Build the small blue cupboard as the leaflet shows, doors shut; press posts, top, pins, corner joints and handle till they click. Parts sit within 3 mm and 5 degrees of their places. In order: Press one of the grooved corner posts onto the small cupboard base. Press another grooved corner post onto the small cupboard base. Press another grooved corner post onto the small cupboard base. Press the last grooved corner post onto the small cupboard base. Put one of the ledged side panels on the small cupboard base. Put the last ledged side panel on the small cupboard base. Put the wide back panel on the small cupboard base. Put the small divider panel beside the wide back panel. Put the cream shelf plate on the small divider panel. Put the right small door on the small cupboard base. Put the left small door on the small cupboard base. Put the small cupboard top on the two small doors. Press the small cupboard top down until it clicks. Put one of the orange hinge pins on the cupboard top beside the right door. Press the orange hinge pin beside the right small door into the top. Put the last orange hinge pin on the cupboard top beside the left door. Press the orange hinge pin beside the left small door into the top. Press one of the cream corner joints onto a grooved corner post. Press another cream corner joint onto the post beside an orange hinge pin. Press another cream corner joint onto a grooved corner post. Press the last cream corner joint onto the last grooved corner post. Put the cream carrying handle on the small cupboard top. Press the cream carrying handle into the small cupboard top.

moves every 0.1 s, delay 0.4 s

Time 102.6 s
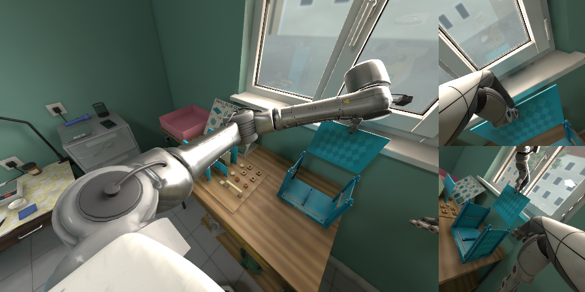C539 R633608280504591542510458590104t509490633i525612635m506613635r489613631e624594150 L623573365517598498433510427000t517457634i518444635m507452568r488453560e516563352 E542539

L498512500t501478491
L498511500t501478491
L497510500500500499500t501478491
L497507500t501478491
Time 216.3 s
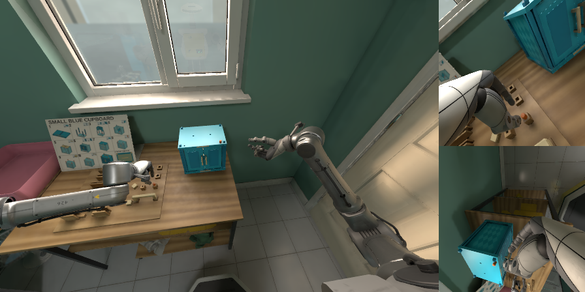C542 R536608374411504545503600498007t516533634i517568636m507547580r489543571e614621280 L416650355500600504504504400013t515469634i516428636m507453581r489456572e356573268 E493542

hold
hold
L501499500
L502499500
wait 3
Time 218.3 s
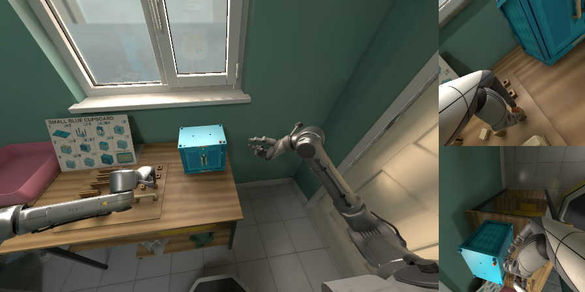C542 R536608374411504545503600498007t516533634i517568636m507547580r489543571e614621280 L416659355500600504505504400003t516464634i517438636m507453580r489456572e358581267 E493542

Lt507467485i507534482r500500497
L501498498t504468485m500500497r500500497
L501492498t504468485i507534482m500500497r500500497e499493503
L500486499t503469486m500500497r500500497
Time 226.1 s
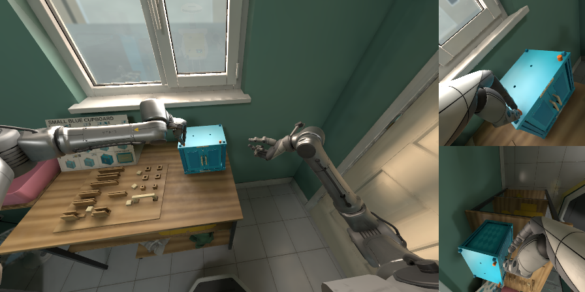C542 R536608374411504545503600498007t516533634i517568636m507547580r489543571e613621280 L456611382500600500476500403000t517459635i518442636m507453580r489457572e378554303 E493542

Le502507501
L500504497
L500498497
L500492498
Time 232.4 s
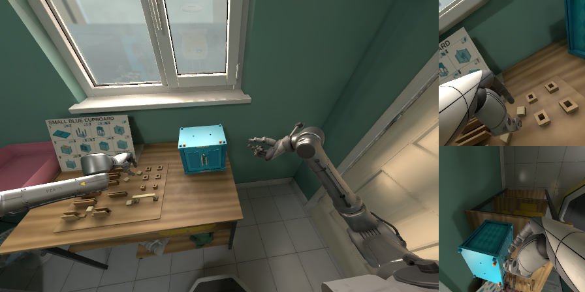C542 R536608374411504545503600498007t516533634i517568636m507547580r489543571e614621280 L386653372508599508515507401020t514474634i516424636m507453580r489457571e355567268 E493542

L500504502499511503500
L500502500499507502500
L500500500499504501500
hold
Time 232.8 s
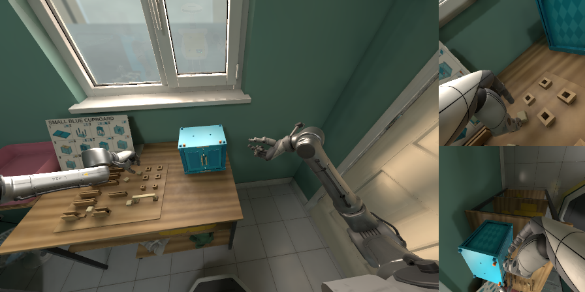C542 R536609374411504545503600498007t516533634i517568636m507547580r489543571e614621280 L386655377504600504488505401020t515474634i516424636m507453580r489457571e358562276 E493542

hold
hold
hold
L501508498
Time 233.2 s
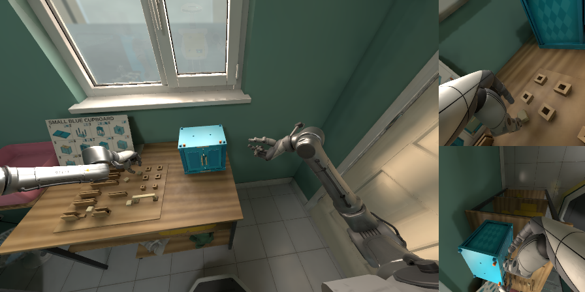C542 R536609374411504545503600498007t516533634i517568636m507547580r489543571e614621280 L386657378501600502476503403020t514474634i516424636m507453580r489457571e360558281 E493542

L501516499
L500522499
L500519500t500499500i500503500
L500513499t501496500i500506500
Lt501492501i500506500
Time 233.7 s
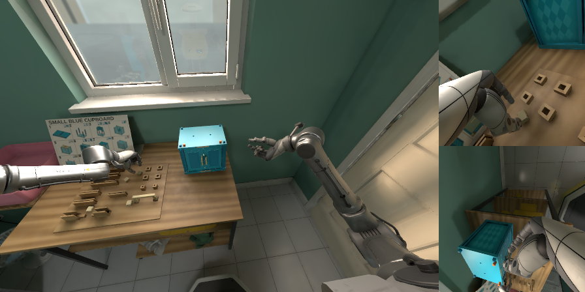C542 R536608374411504545503600498007t516533634i517568636m507547580r489543571e614621280 L386658378501600502476502403020t515474634i516424636m507453580r489457571e360558281 E493542

L500500498501499501500t502490501i500506500
Lt501496500i500506500
Li500503499
Lt501492497i501509497m500500499
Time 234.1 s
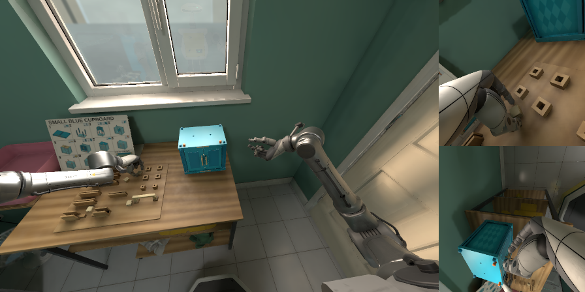C542 R536609374411504545503600498007t516533634i517568636m507547580r489543571e614621280 L386666378501600502476502403017t515473634i517427636m507453580r489457571e362565282 E493542

Lt501484495i502514495m500500497r500500497
Lt502478493i503519493m500500496
Lt502479493i503520493r500500497
Lt502479493m500500497r500500497
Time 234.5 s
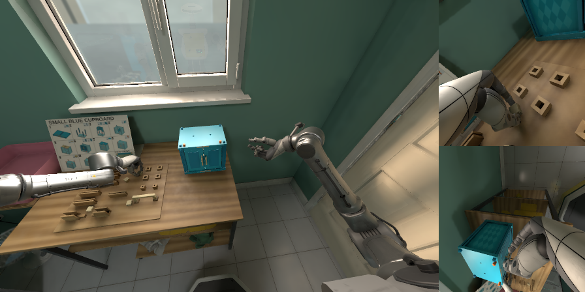C542 R536608374411504545503600498007t516533634i517568636m507547580r489543571e614621280 L386666378500600503477503403009t516467635i516432636m507453580r489457571e361566281 E493542

L500498499t502479493m500500497r500500497
L500493499t502479493m500500497r500499497
L501488499t502479493m500500497r500499497
L501482499t502479493m500500497r500499497e500482505
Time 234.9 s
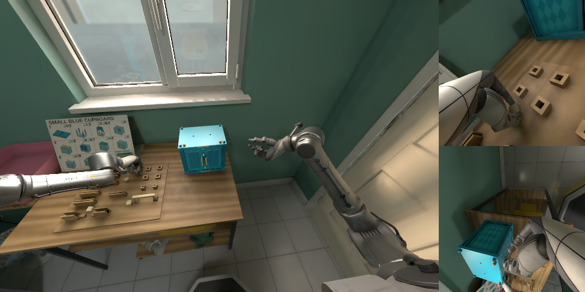C542 R536609374411504545503600498007t516533634i517568636m507547580r489543571e614621280 L386666377500600503476503403006t516465634i517433635m507453576r489457568e361566281 E493542

L502477499t502479493m500500497r500499497e500478506
L506468502500498500500t502479493m500500497
L514462504500496500500t502479493m500499497r500499499
L523457508500496500500t502479493r500498499
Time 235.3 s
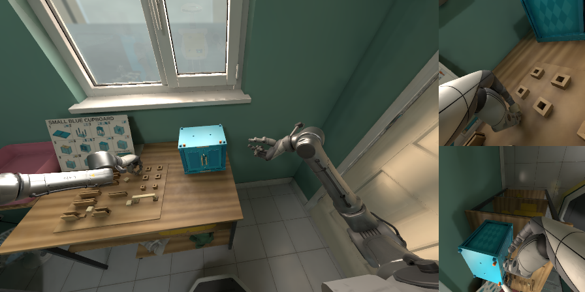C542 R536609374411504545503600498007t516533634i517568636m507547580r489543571e614621280 L386664378500600503477503403006t516465634i517433635m507453573r489456564e361565281 E493542

L531454511499496500500t501480493
L537455513499496500500t501480493
L540457515500496500500t501480493
L542459516500496500500t501480493e516479521
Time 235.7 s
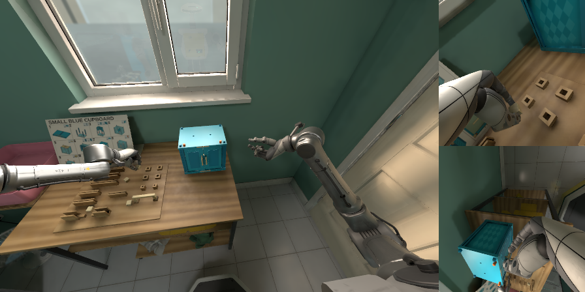C542 R536608374411504545503600498007t516533634i517568636m507547580r489543571e614621280 L388652379500600503479503402006t516465634i516433635m507452569r489455561e360556281 E493542

L543461516500497500500t501480493
L545463517500497500500t501480493
L546466518500497500500t501480493
L548469518500497500500t501480493
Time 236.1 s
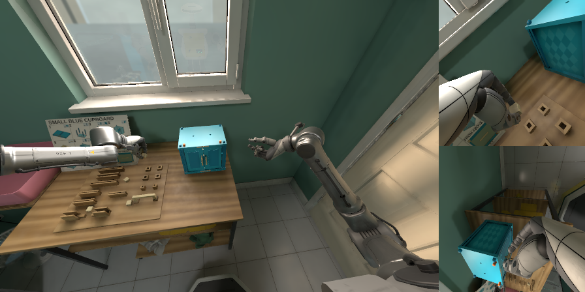C542 R536608374411504545503600498007t516533634i517568636m507547580r489543571e614621280 L402634384500600503485503401007t516465634i516433635m507452568r489453560e362547285 E493542

L550471519500497500500t501480493e532488530
L551474519500497500500t501480493e536489531
L551477520500497501500t501480493e539492531
L552481520500497501500t501480493e542495530
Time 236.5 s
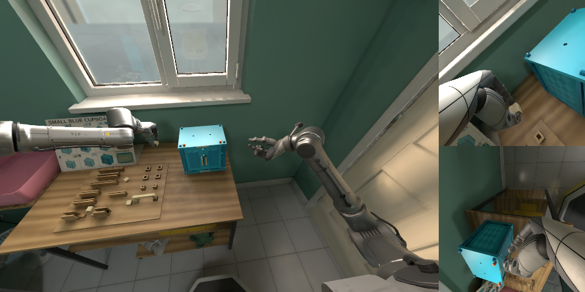C542 R536608374411504545503600498007t516533634i517568636m507547580r489543571e614621280 L419619392500600503490503401007t516465634i516433635m507452568r489453560e370539294 E493542

L552483520500496500500t501480493e545496529
L553487520501496500500t501480493e548500528
L554489521501496500500t501480493e551503526
L555495521501497500500t501480493e555508525
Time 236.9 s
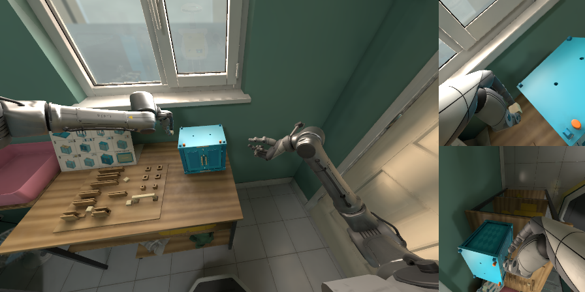C542 R536608374411504545503600498007t516533634i517568636m507547580r489543571e613621280 L440609400500600502494502400007t516465634i516433635m507452568r489453560e383535306 E493542

L555498521501496500500t501480493e559508522
L554502520501496500500t501480493
L553505520501496500500t501480493
L549508519501495500500t501480493
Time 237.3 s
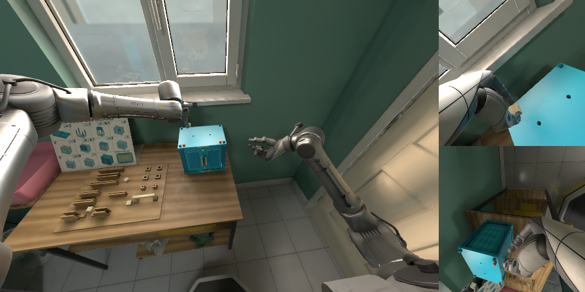C542 R536608374411504546503600498007t516533634i517568636m507547580r489543571e613621280 L462604409500600502500502400007t516465634i516433635m507452568r489453560e402534317 E493542

L543509517502495500500t501480494
L531509512502496500500t501480494
L519508507502496500500t501480493
L509506503501497500500t501480493
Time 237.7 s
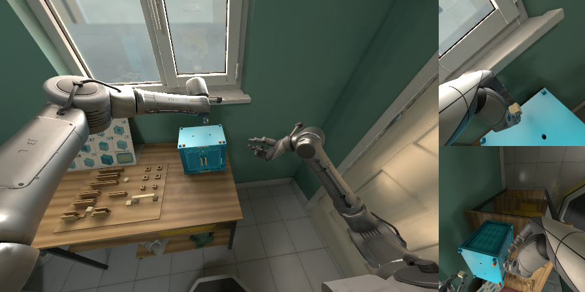C542 R536609374411504546503600498007t516533634i517568636m507547580r489543571e613621280 L484605418500600501505501400007t516465634i516433635m507452568r489453560e426538325 E493542

L504504501501498501500t501480493
L501503500501498500500t501480493
L501502499t501480493
Lt501480493
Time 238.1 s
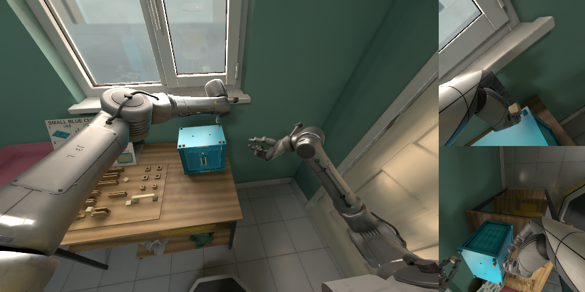C542 R536609374411504545503600498007t516533634i517568636m507547580r489543571e613621280 L498608424500600502511502401007t516465634i516433635m507452568r489453560e445545326 E493542

Lt501480493
Lt501480493
Lt501480493
Lt500480493
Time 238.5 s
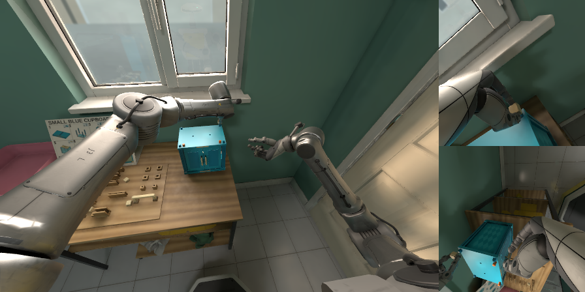C542 R536609374411504545503600498007t516533634i517568636m507547580r489543571e613621280 L500610425500600502514502401007t516465634i516433635m507452568r489453560e449547326 E493542

Lt500480493
L498499498t500480493
L497499497t500480493
Lt500480493
Lt500480493i504521493
Lt500480493
Lt500480493
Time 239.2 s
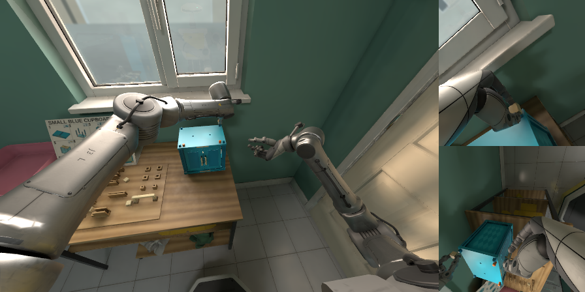C542 R536609374411504545503600498007t516533634i517568636m507547580r489543571e613621280 L500610425500600503514503401007t516465634i516433635m507452568r489453560e449547326 E493542

Lt500480493
L499500497t500481493i502520492
L499501496500499500500t500481494i502520493
L498502496t500481494
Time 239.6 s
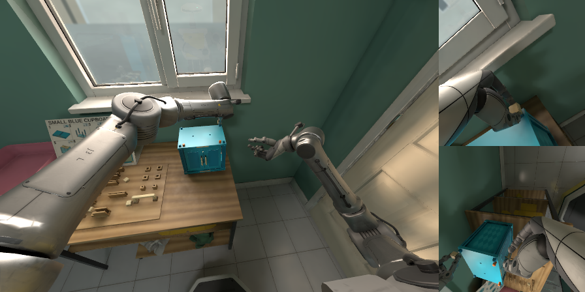C542 R536609374411504545503600498007t516533634i517568636m507547580r489543571e613621280 L500610425500600503514503401007t516465634i518433636m507452568r489453560e449547326 E493542

L499502497t501479493e506502500
L499504498t501479493e507503500
L499506498t501479493
L499510498t501480493
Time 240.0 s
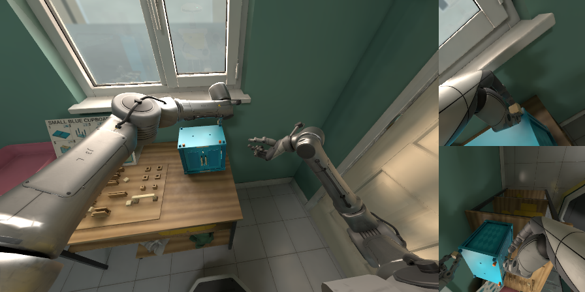C542 R536609374411504545503600498007t516533634i517568636m507547580r489543571e613621280 L500611424500600502515502401007t516466634i517433636m507452568r489453560e448547326 E493542

L499512498t501480493
L499513497t501480494
L498512497t501480494
L499507498t501480493i503520492
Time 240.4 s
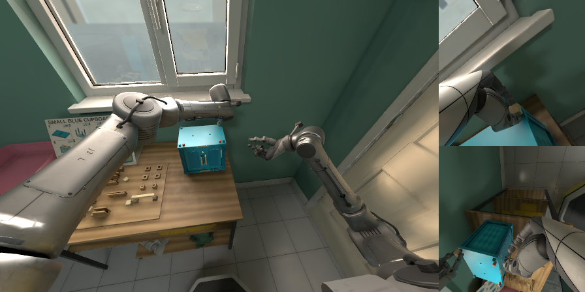C542 R536608374411504545503600498007t516533634i517568636m507547580r489543571e613621280 L500613424500600502515502401007t516465634i517433636m507452568r489453560e449547326 E493542

L499503499499500501500t502480493
L499498499t502481493
L499495498t502480493i502520493
Lt502480493
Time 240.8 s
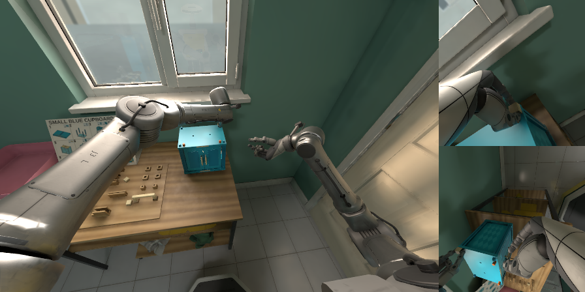C542 R536608374411503545503600499007t516533634i517568636m507547580r489543571e613621281 L500615425500600503515503401006t516464634i517432636m507452568r489453560e449549327 E493542

Lt502480493
Lt502479493
Lt502479493
Lt501487496i502512496
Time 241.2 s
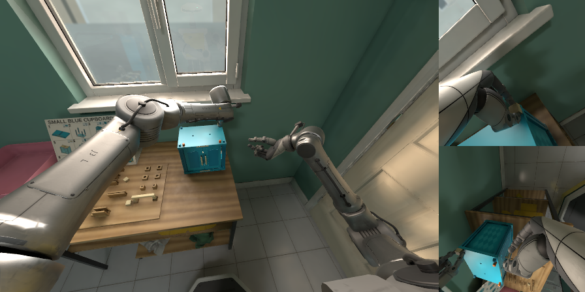C542 R536608374411504545503600498007t516533634i517568636m507547580r489543571e613621280 L500614424499600502515502401007t516465634i517433635m507452568r489453560e450549326 E493542

L498495498t500498500i500502500
Lt500501500i500499500
hold
L499498497t500500499i500499499
Li500499500
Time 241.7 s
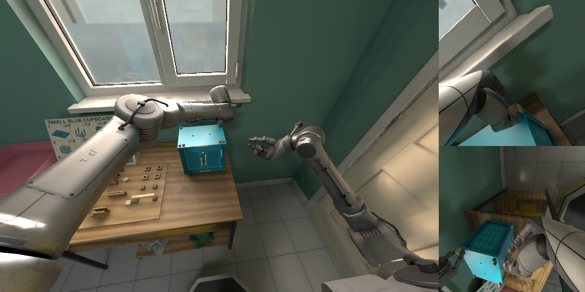C542 R536608374411504545503600498007t516533634i517568636m507547580r489543571e613621280 L500614424499600502515502401007t516465634i517432635m507452568r489453560e449548326 E493542

Lt500504500i500496500
Lt499506500i500494500m500500502r500502504
Li500496500m500501506r500501505
Lm499501506r500501506
L499497498m499500507r500501506
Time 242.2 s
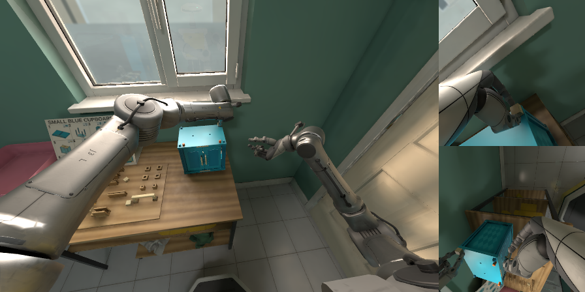C542 R536608374411504545503600498007t516533634i517568636m507547580r489543571e613621280 L500613424499600502515502401010t516467634i516430635m507452568r489453560e449548326 E493542

L499490498m500500503r500501505
L496482496500498500500t500501500m500500502r500501504
L484477491500493500500m500500502e486482500
L470478485500488499500e473477501
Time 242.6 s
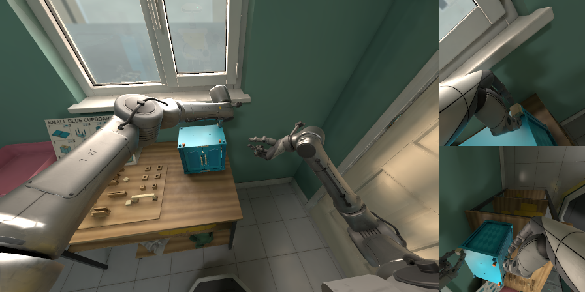C542 R536608374411504545503600498007t516533634i517568636m507547580r489543571e613621280 L500613424499600502515502401018t515473634i516425635m507453573r489455565e449548326 E493542

L456482480500486500500m500500502
L449489476500487500500m500500502
L446494475499489500500m500500502
L445497475499491500500m500500502e452488491
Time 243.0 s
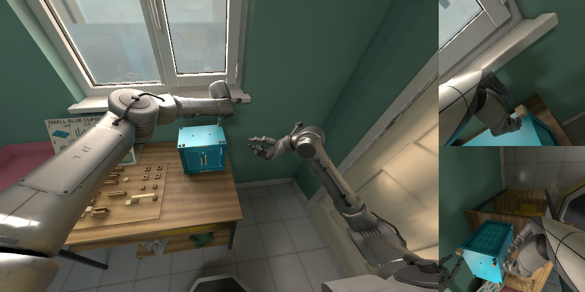C542 R536608374411503545503600498007t516533634i517568636m507547580r489543571e613621280 L498608423499600502519502402019t515474634i517425636m507453577r489456571e446544326 E493542

L446501475499492500500
L446503475499492500500
L446507475499492500500
L446510475499493500500e460498484
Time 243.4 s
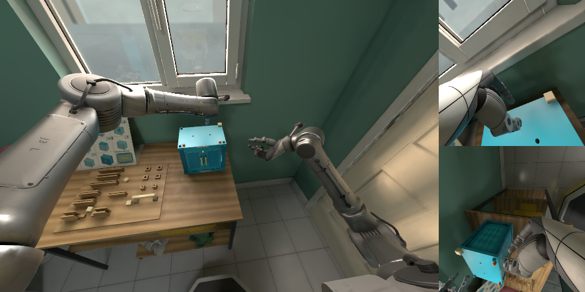C542 R536609374411503545503600498007t516533634i517568636m507547580r489543571e613621280 L479603414499600503536503407019t515474634i517425636m507453579r489456571e426536325 E493542

L446512475499493500500
L446514475499493500500
L447517475499493500500
L449518476499494500500e467507480
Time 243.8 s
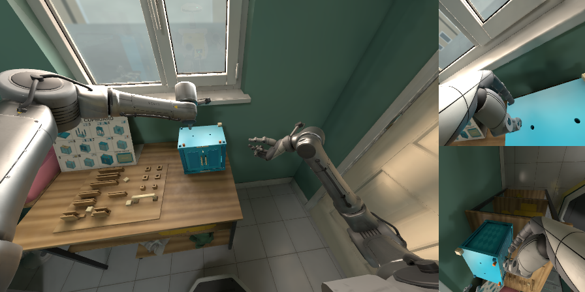C542 R536608374411503545503600498007t516533634i517568636m507547580r489543571e613621280 L458604405499600503546504411019t515474634i517425636m507453580r489456571e406533319 E493542

L449521476499494501500e470506480
L450522477499494501500e472509480
L452524477499493500500e474511480
L453526478500493500500e476512480
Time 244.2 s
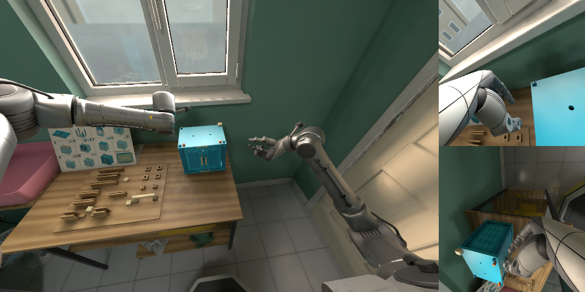C542 R536608374411503545503600498007t516533634i517568636m507547580r489543571e613621280 L437610395499600503555503416019t515474634i517425636m507453580r489456571e390533310 E493542

L453527479500493500500e478512480
L454529478500493500500
L455530478500493500500
L456532479500493500500
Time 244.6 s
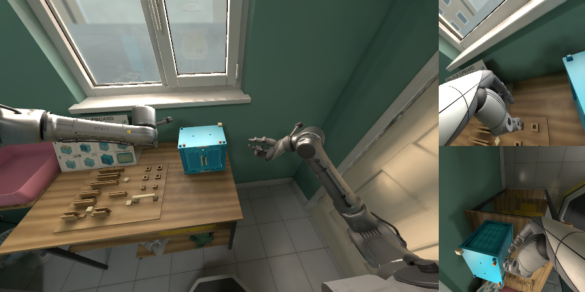C542 R536608374411504545503600498007t516533634i517568636m507547580r489543571e613621280 L416619386498600502562503421019t515474634i517425636m507453580r489456571e377537301 E493542

L457534480500493500500e486515485
L459535481500492500500
L461536482500491500500
L465536482500491500500
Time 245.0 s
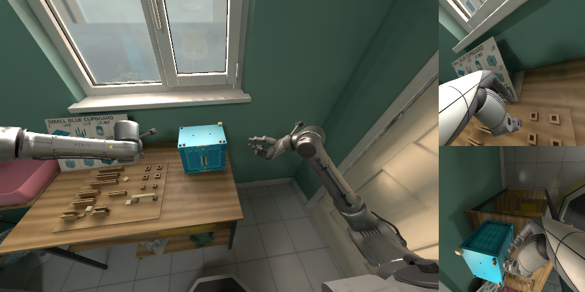C542 R536607374411504545503600498007t516533634i517568636m507547580r489543571e614621280 L398630377498600502569503428019t515474634i517425636m507453580r489456571e368541292 E493542

L474529487501491500500
L483521491501492501500
L492512495500494501500
L497506497500496500500
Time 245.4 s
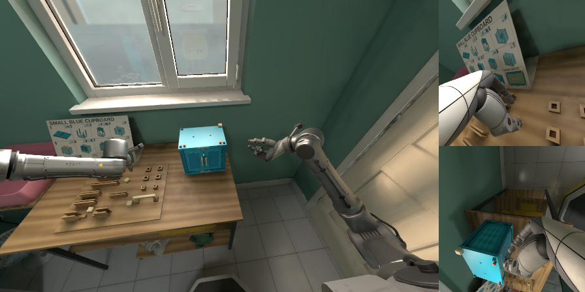C542 R536610374411504545503600498007t516533634i517568636m507547580r489543571e613622280 L381647370498600501577502436019t515474634i517425636m507453580r489456571e363550286 E493542

hold
hold
hold
hold
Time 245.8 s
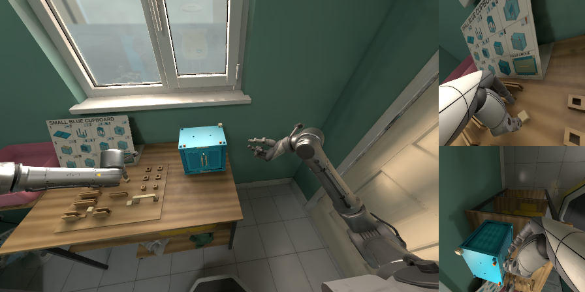C542 R536609374411504545503600498007t516533634i517568636m507547580r489543571e614622280 L372657366498600501584502445019t515474634i517425636m507453580r489456571e362556284 E493542

hold
L502499500e503499505
L503499501
hold
L500498499
hold
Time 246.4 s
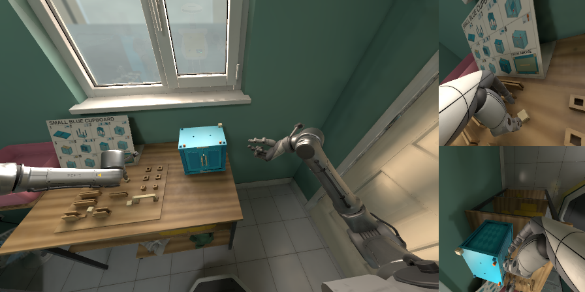C542 R536609374411504545503600498007t516533634i517568636m507547580r489543571e613622280 L372658366498600501584502446019t515474634i517425636m507453580r489456571e362557285 E493542

hold
L500506499500499500500
L500514499500498500500
L501519498500497500500
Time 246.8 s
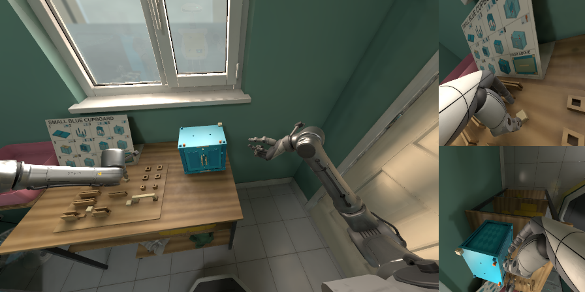C542 R536608374411504545503600498007t516533634i517568636m507547580r489543571e614621280 L373657366498600501584502446019t515474634i517425636m507453580r489456571e363555285 E493542

L500519498500497501500i500501500
L500513499t501496500i500505500
L500507499t501493500i500508500
Lt502491501i500505500
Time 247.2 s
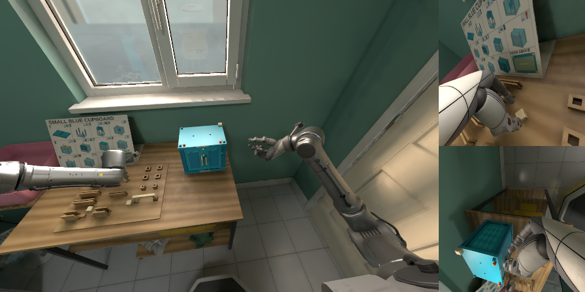C542 R536608374411504545503600498007t516533634i517568636m507547580r489543571e614621280 L373659366498600501585502447019t515474634i517425636m507453580r489456571e363557286 E493542

Lt500497501i500506500
Lt500501500i500502500
L501499499t500495498i501508498m500500499r500500499
Lt501486495i502514495m500500497r500500497
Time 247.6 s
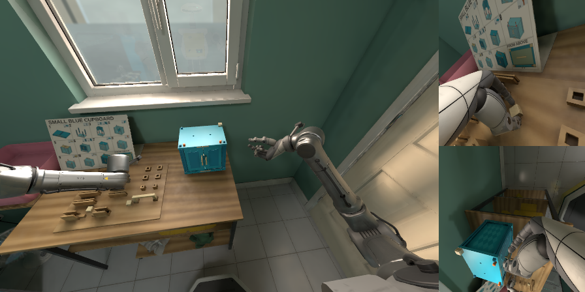C542 R536608374411504545503600498007t516533634i517568636m507547580r489543571e614621280 L373665366497600501586503450013t515470634i517429636m507453580r489456571e365562287 E493542

Lt502479493i503519493m500500496
Lt502481493r500500497
Lt501480494m500500497r500500497
Lt501481494i503519493m500500497r500500497
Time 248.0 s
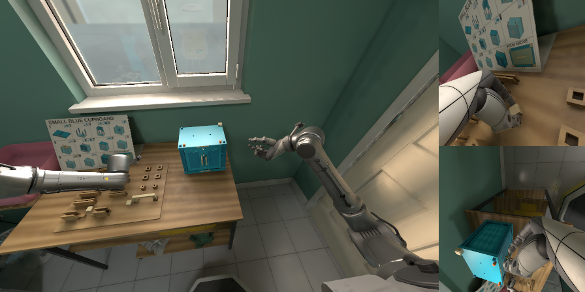C542 R536608374411504545503600498007t516533634i517568636m507547580r489543571e614621280 L373665366497600501586503450009t515468634i517433636m507453580r489456571e365562287 E493542

L500495499t501481494m500500497r500499497
L500490499t501481494m500500497r500499497
L500483499t501480494m500500497r500499497e499488501
L500479499t501480494m500500497r500499497
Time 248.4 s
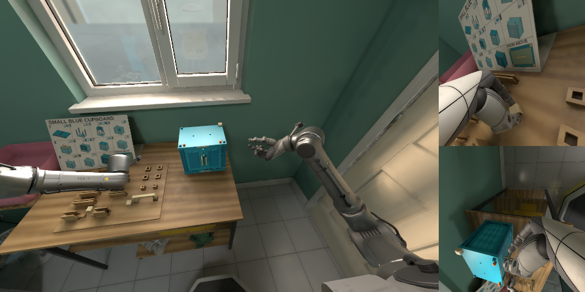C542 R536608374411504545503600498007t516533634i517568636m507547580r489543571e614621280 L373665366497600501586503450007t516466634i517434635m507453576r489456567e365562287 E493542

L505473500500503500500t501480494m500500497
L510467501500507500500t501481493m500499497r500499498
L519461502500510500500t501481493
Re499500502 L529458504500511499500t501481493e500474501
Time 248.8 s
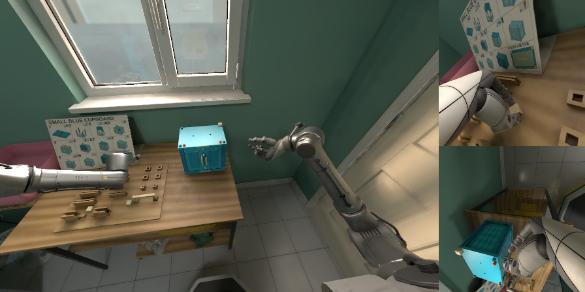C542 R536608374411504545503600498007t516533634i517568636m507547580r489543571e614621280 L373662366497600501586503450007t516466634i517434635m507453572r489455563e364559287 E493542

L537457505500510499500t501481494
L540458506499509500500t501481494
L542460506499508500500t501481494
L544463507499508500500t501481494e513481515
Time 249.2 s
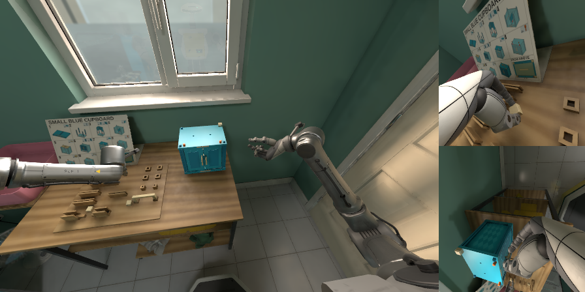C542 R536608374411504545503600498007t516533634i517568636m507547580r489543571e614621280 L377650366497600502582503443007t516466634i517434635m507452568r489454560e362551284 E493542

L545465507500507500500t501481494
L547467507500507500500t501481494
L548469507500507500500t501481494
L549470507500507500500t501480494e521486521
